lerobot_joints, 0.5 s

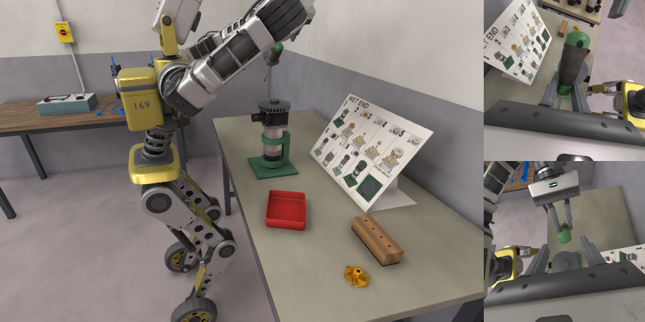R joints 134 33 -104 84 -28 71 -40, 424 -22 490, -1 67 -74, 100 1 0, 60. L joints 102 46 -74 100 126 -74 -31, 424 61 403, 0 -71 -71, -100 0 0, 26. Torso joints 370. Base. Camera -27 -910 565, 27 83 -49, 95 -32 -2
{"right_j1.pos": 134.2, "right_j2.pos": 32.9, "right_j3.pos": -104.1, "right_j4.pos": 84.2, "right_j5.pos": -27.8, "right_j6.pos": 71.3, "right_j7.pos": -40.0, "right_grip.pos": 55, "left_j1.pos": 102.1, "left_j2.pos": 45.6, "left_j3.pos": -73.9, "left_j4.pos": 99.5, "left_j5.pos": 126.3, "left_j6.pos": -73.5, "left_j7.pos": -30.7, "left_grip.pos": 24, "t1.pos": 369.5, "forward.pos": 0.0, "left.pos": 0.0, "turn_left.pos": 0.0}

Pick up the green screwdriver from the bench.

{"right_j1.pos": 131.6, "right_j2.pos": 29.2, "right_j3.pos": -106.4, "right_j4.pos": 89.3, "right_j5.pos": -29.3, "right_j6.pos": 61.4, "right_j7.pos": -38.8, "right_grip.pos": 55, "left_j1.pos": 102.2, "left_j2.pos": 45.6, "left_j3.pos": -73.9, "left_j4.pos": 99.4, "left_j5.pos": 126.3, "left_j6.pos": -73.6, "left_j7.pos": -30.8, "left_grip.pos": 1, "t1.pos": 369.5, "forward.pos": -0.2, "left.pos": 0.0, "turn_left.pos": 0.0}
